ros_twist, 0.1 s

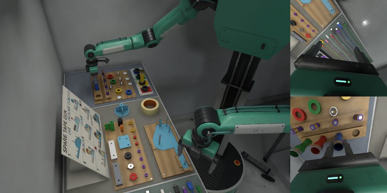R 363 -778 94, -1 0 -100, 65 76 -1, 34. L 652 31 253, 0 0 -100, 0 100 0, 110. Base. Camera 1105 118 929, -62 -42 -66, -57 82 1

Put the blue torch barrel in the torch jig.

right_twist: {linear: {x: -0.005, y: 0.005, z: 0.142}, angular: {x: 0.00, y: 0.00, z: 0.00}}
right_gripper: {position: 0.027}
left_twist: {linear: {x: 0.000, y: 0.000, z: 0.000}, angular: {x: 0.00, y: 0.00, z: 0.00}}
left_gripper: {position: 0.110}
cmd_vel: {linear: {x: 0.000, y: 0.000}, angular: {z: 0.00}}
